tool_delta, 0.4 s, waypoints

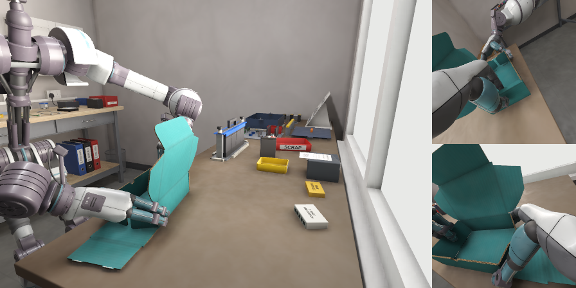R -210 331 568, 21 64 74, 96 3 -29, 119, tips 16 -20 146, 30 143 143, 8 143 147. L -160 308 773, -3 99 -12, 24 13 96, 0, tips 22 -50 152, 22 -86 154, 9 -54 89. Base. Camera 364, 0 26 97, 100 0 0

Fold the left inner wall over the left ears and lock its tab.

R500500500500500500500t500495497i500508495m498504497 L498499502484500501501t500495500i500505500m500499494 B500500500
